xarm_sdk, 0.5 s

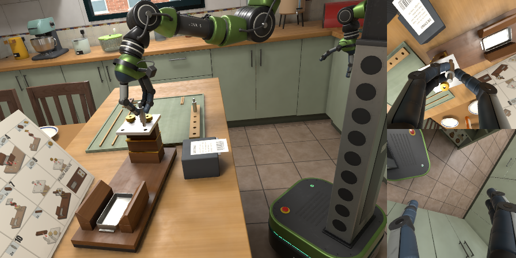R 151 -223 954, 42 -2 -91, 91 -4 42, 126, tips 0 -75 146, 12 74 147, -12 74 147. L 200 807 1096, 1 -1 -100, -17 98 -1, 7, tips 0 13 145, 12 -11 147, -12 -13 146. Base. Camera -450 1103 1386, 72 -52 -47, -63 -77 -11
right.set_servo_cartesian([150.9, -222.5, 954.3, 155.2, 0.1, 87.2])
right.set_gripper_position(850)
right.move_thumb(0.0, -74.9, 145.6)
right.move_index(11.5, 73.7, 146.7)
right.move_middle(-11.5, 73.7, 146.7)
left.set_servo_cartesian([200.4, 807.2, 1096.2, -179.3, 0.7, -169.9])
left.set_gripper_position(51)
left.move_thumb(0.0, 12.9, 145.2)
left.move_index(11.5, -10.8, 146.6)
left.move_middle(-11.5, -12.5, 146.4)
base.move(0.0, 0.0, 0.0)

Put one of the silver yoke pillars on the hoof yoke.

right.set_servo_cartesian([150.8, -222.4, 954.3, 155.2, 0.0, 87.2])
right.move_index(11.5, 73.6, 146.8)
right.move_middle(-11.5, 73.6, 146.8)
left.set_servo_cartesian([200.9, 807.4, 1072.0, -178.7, 1.1, -169.9])
left.set_gripper_position(0)
left.move_thumb(0.0, 4.4, 141.5)
left.move_index(11.5, -4.8, 144.3)
left.move_middle(-11.5, -3.9, 142.8)
